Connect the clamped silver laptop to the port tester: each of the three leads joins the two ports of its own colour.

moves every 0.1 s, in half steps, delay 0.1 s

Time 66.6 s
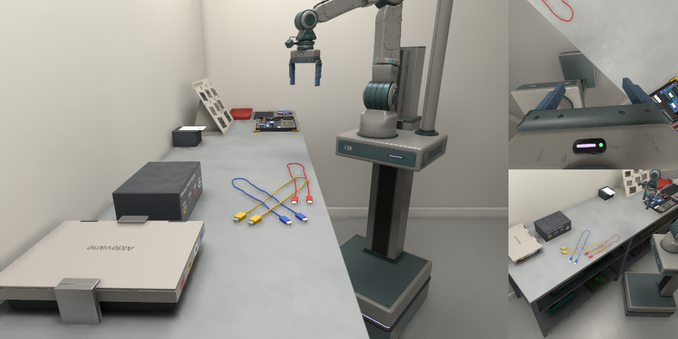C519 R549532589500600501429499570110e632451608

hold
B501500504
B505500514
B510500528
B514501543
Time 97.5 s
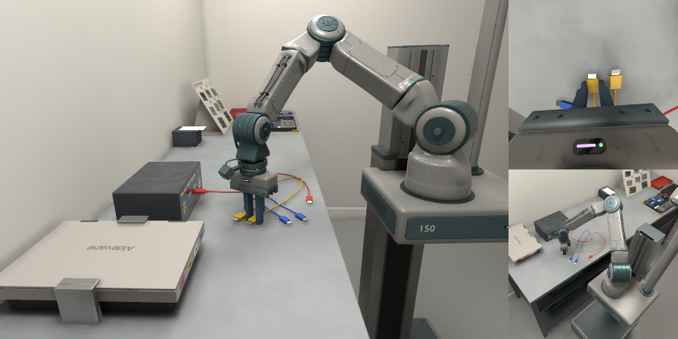C519 R496599436500600500420500560019e548492489

R497432482498510500500
R489442447498524500500
R484462413498540500500
R479482388500550502500
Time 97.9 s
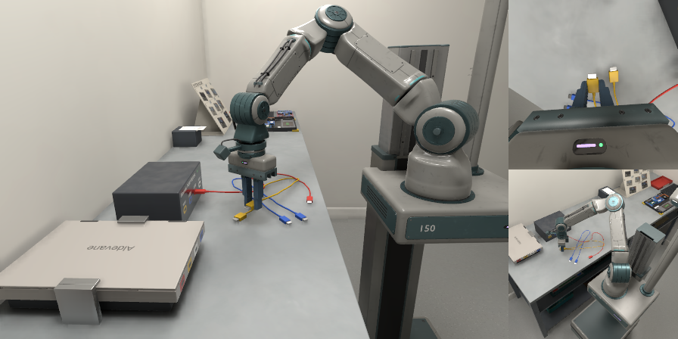C519 R495587430499600499426500567019e550487486

R478492382500556504500
R478494380498556504500
R478494380498556502500
R478496380498556504500
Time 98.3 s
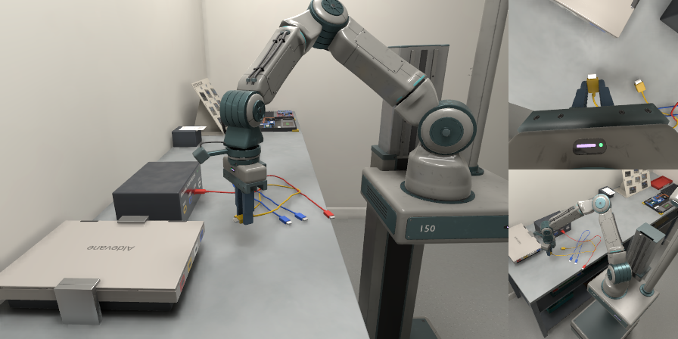C519 R491585405497600499458500591019e541485466

R477498384500554504500
R476502402500546504500
R473510422500536502500
R469522456500522502500
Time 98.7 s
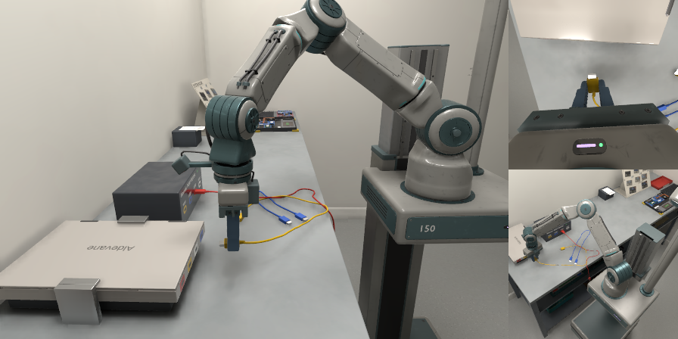C519 R486584380495600500496500600019e534488446

R467532486e473540486
R470524500498502502500e478536505
R478510505e485524509
R490502501e492514505
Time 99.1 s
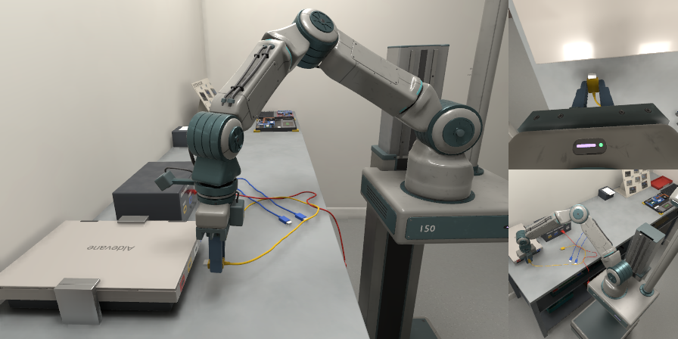C519 R479590375494600500506500600019e529495440

hold
R500500500
hold
hold
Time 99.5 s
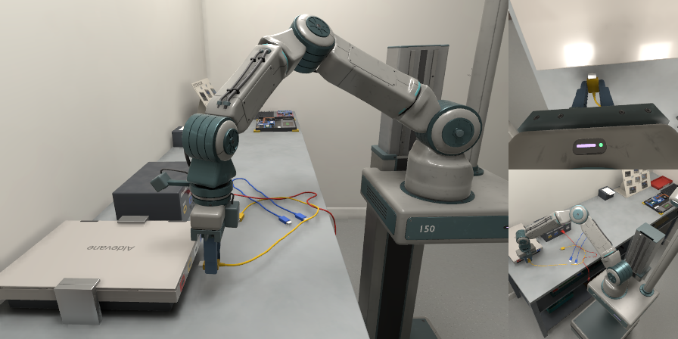C519 R478590375494600500506500600019e528497441

hold
hold
hold
hold
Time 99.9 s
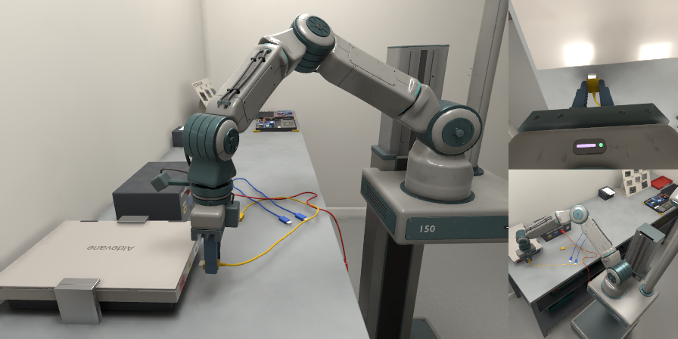C519 R478590375494600500506500600019e528497441

hold
hold
hold
hold
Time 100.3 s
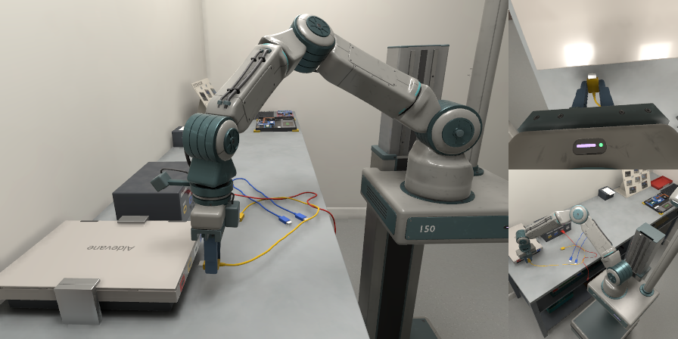C519 R478590375494600500506500600019e528497441

hold
hold
hold
hold
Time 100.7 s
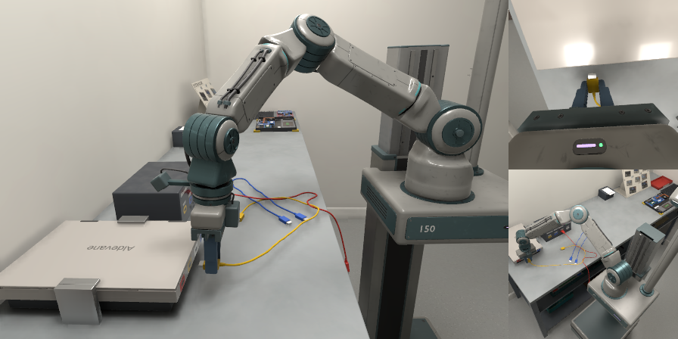C519 R478590375494600500506500600019e528497441

hold
hold
hold
hold
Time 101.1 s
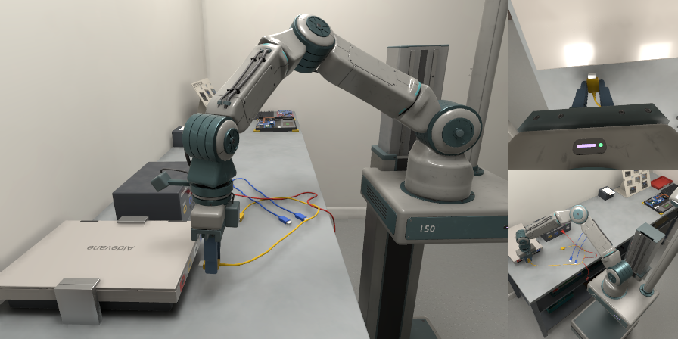C519 R478590375494600500506500600019e528497441

hold
hold
hold
hold
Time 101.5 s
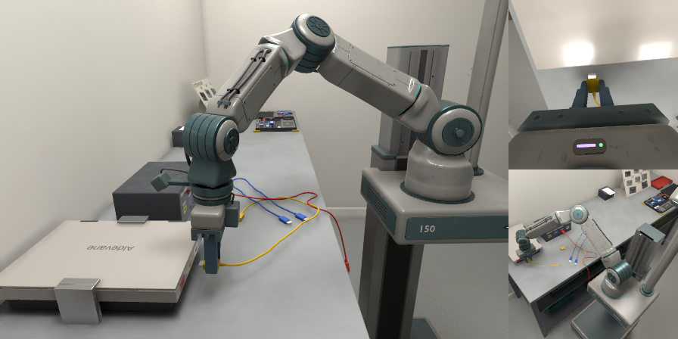C519 R478590375494600500506500600019e528497441

hold
hold
hold
hold
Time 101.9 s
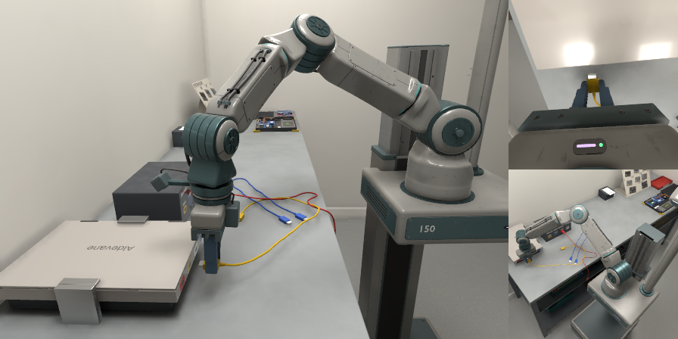C519 R478590375494600500506500600019e528497441

hold
hold
hold
hold
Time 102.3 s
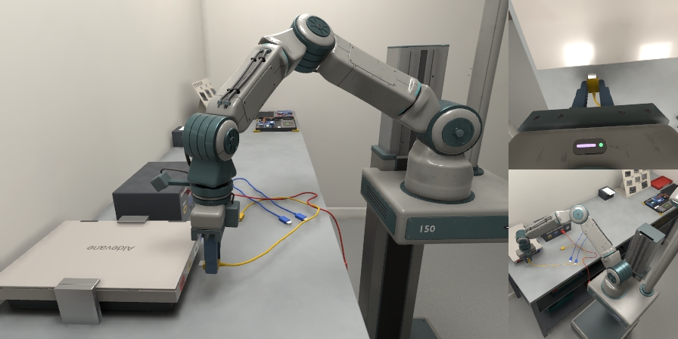C519 R478590375494600500506500600019e528497441

hold
hold
hold
hold
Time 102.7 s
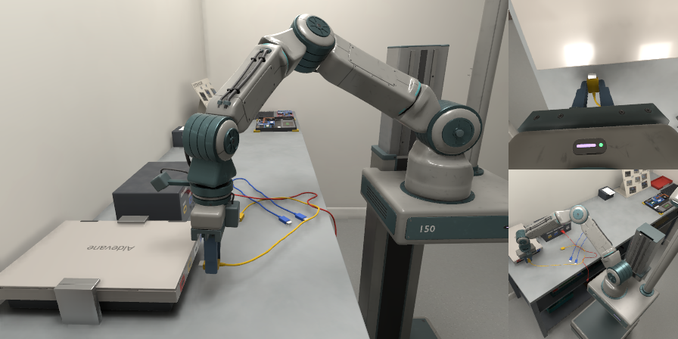C519 R478590375494600500506500600019e528497441

hold
hold
hold
hold
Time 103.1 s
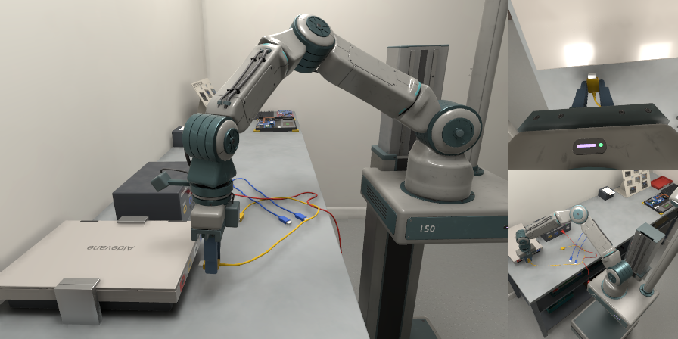C519 R478590375494600500506500600019e528497441

hold
hold
hold
hold
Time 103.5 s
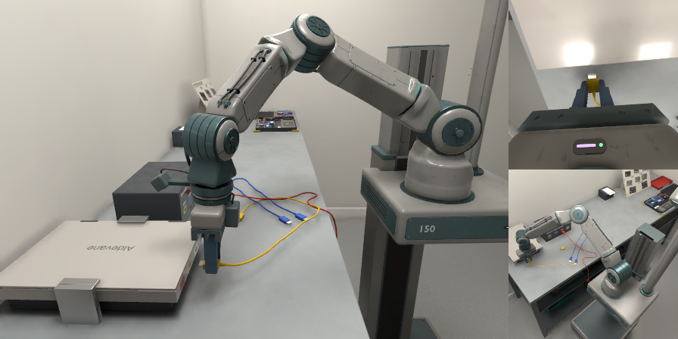C519 R478590375494600500506500600019e528497441

hold
hold
hold
hold
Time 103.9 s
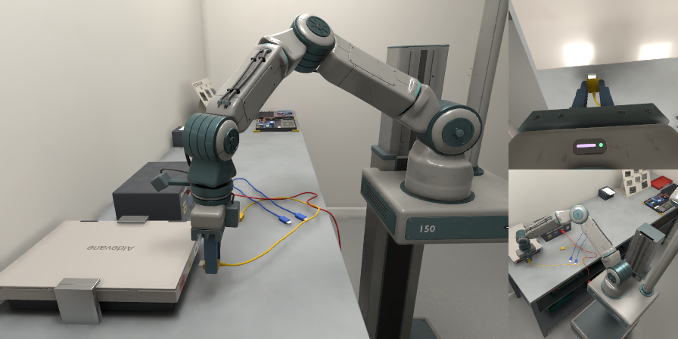C519 R478590375494600500506500600019e528497441

hold
hold
hold
hold
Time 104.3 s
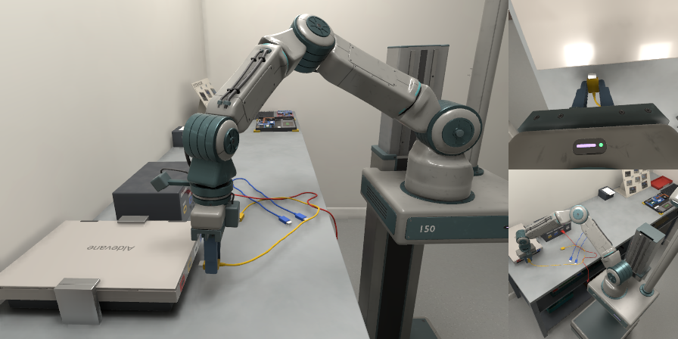C519 R478590375494600500506500600019e528497441

hold
hold
hold
hold
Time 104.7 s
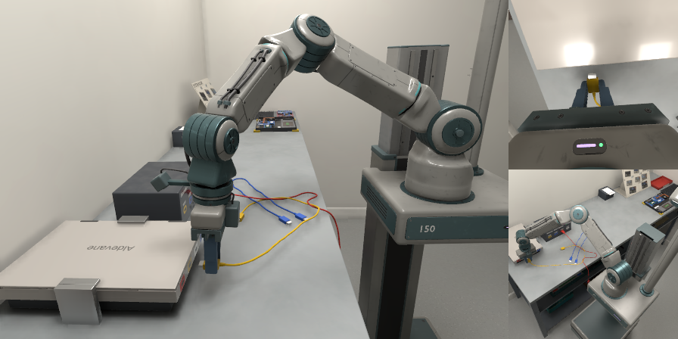C519 R478590375494600500506500600019e528497441

hold
hold
hold
hold
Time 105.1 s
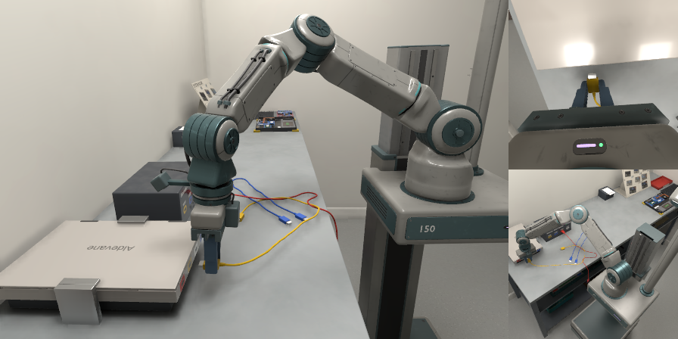C519 R478590375494600500506500600019e528497441

hold
hold
hold
hold
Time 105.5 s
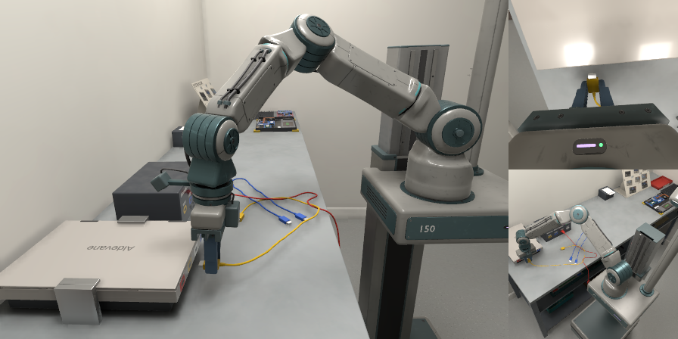C519 R478590375494600500506500600019e528497441

hold
R496500500
R490502501
R484502501
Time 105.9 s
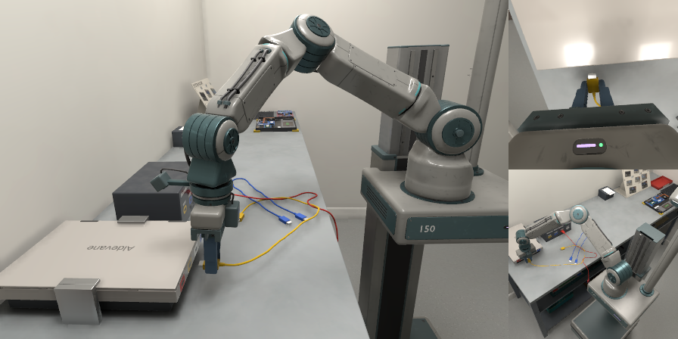C519 R477590375494600500506500600019e528497441

R480500501
R480500501
R478500501
R472498502
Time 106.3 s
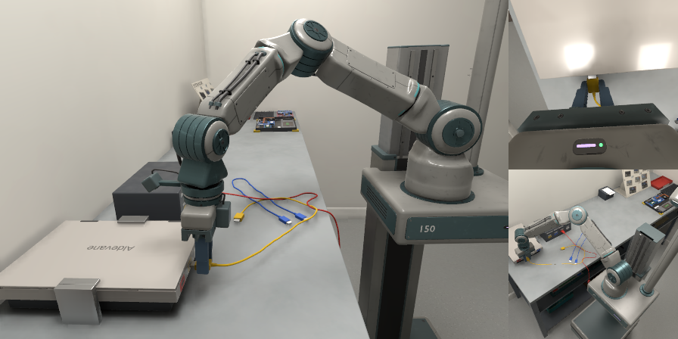C519 R474590375494600500506500600019e527500441

R464498502
R466500502
R476500500
R484500501
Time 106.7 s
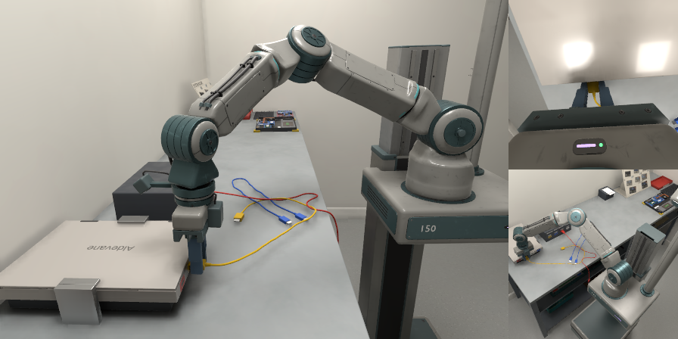C519 R471590376496600501506500600019e525503439

R496500500
R500500500500500504500
R502498500
R502498500
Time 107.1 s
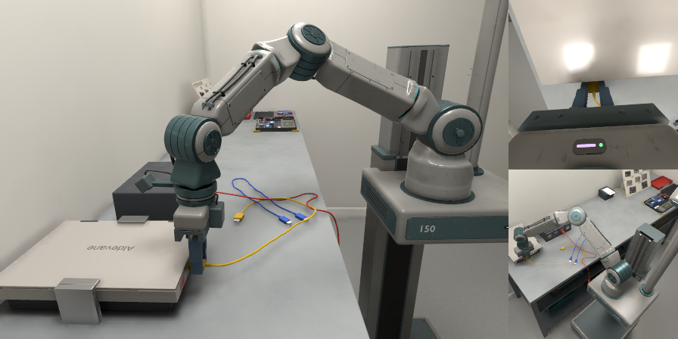C519 R471590376494600500506500600019e526501440

R504498500
hold
hold
hold
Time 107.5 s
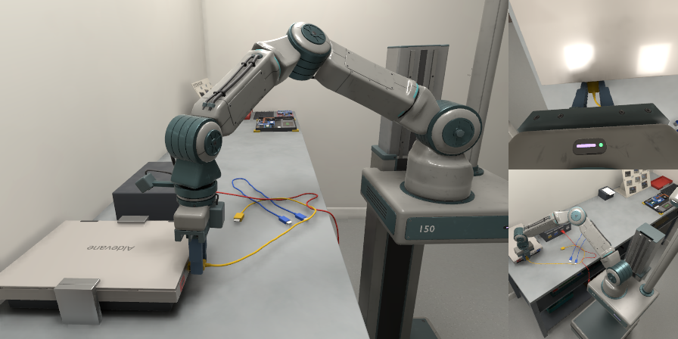C519 R471590376494600500506500600019e526501440

R504498500500500500500
hold
R504498500500500500511
hold
R502498500
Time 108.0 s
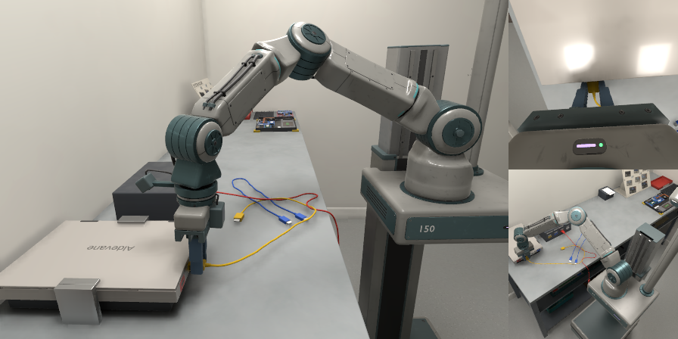C519 R471590376494600500506500600021e526501440

R500500500
hold
hold
hold
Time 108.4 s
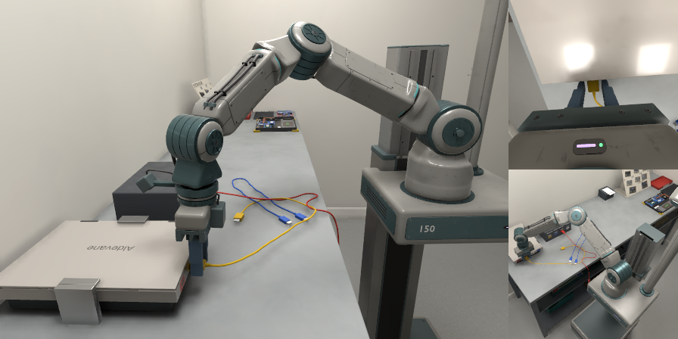C519 R472590375494600500506500600030e526501440

R502488500
R504478500
R504482500e513474485
Re518468469
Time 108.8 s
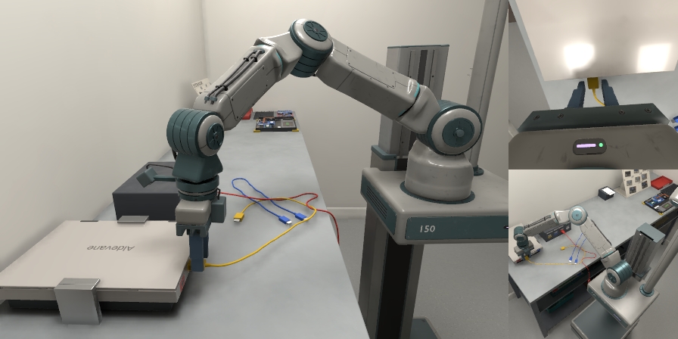C519 R472587376494600500506500600030e527499440

Re520468465
Re520472465
Re520474463
R506494502500498500500e520476475
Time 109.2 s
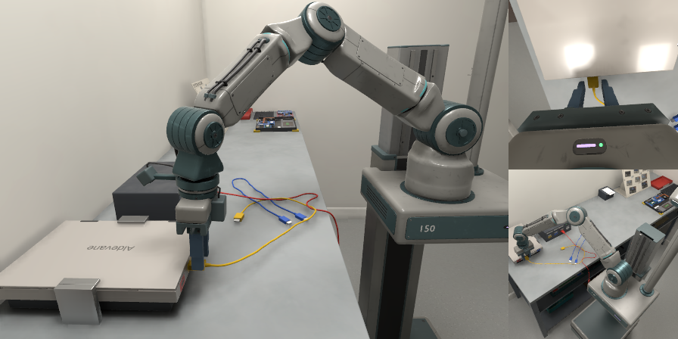C519 R472587375494600500506500600030e531493434

R523476510500490500500e517472513
R542464525500474498500e514474555
R549474547500450498500e508486593
R550490567500428498500e509492603
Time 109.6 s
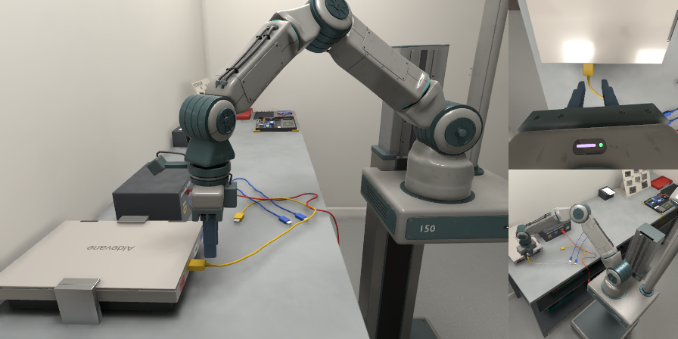C519 R479582379494600500492500600030e535487436

R551498577500418498500
R553500582500414498500
R555500582500412498500
R553500584500412498500
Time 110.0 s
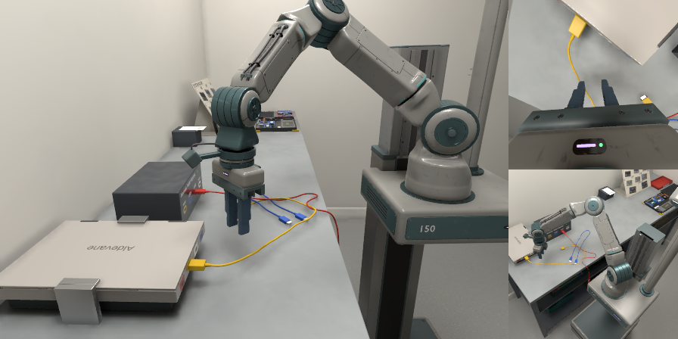C519 R490582396497600497435500576030e539484458

R553502584502412498500
R555502584502412498500
R555502584502412498500
R553500582502414500500e552494569
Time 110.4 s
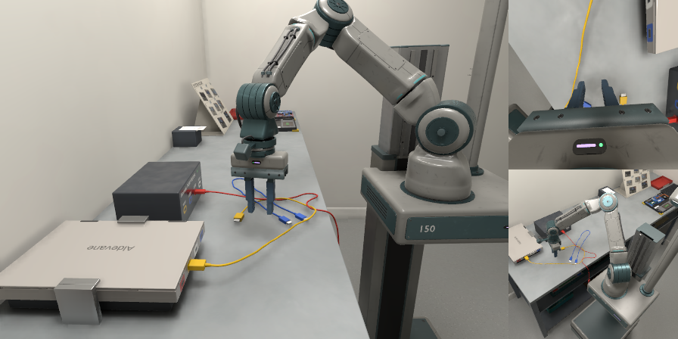C519 R502582415499600497402500520030e547484477

R549502577502416500500e554494562
R545504573502422500500e550506563
R538510561502436500500
R527514544502454500500e528504532
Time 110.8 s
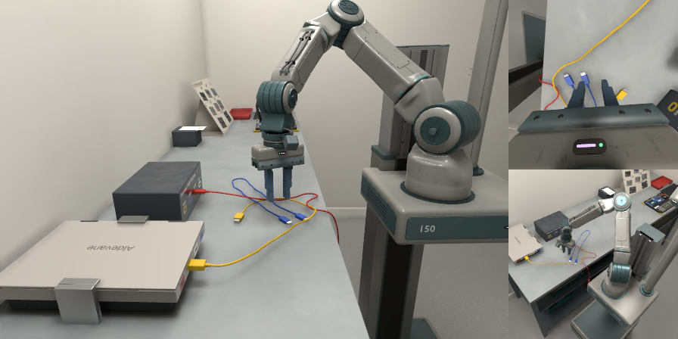C519 R512583431500600499408500461030e558484492

R515518523502474500500e511500511
R507518510500488500500e502502504
R502512504500496500500e496504502
R500506502
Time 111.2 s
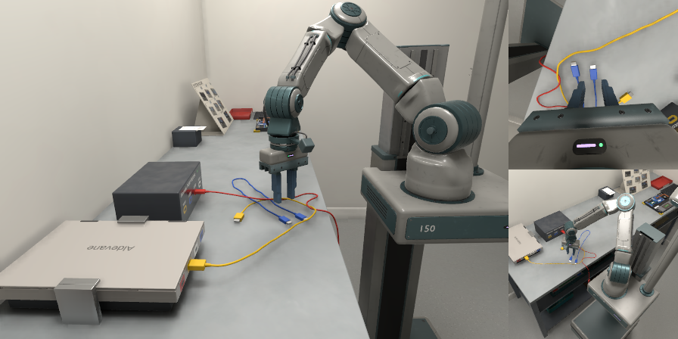C519 R515586436500600500417500445030e562485497

hold
hold
R500508498
R500520498
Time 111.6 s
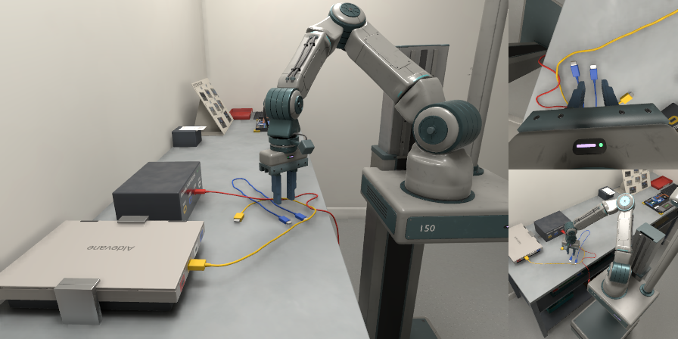C519 R515587436500600500417500445030e561485497

R500534498500502500500
R500544498
R500544498
R498536498
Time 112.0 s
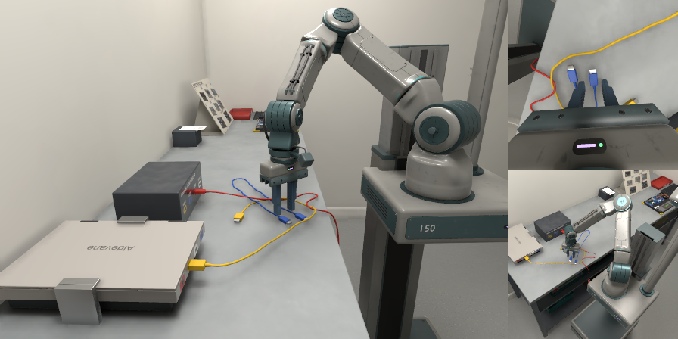C519 R515595436500600500416500446030e558488497

R500528500
R500522500
R500512500
hold
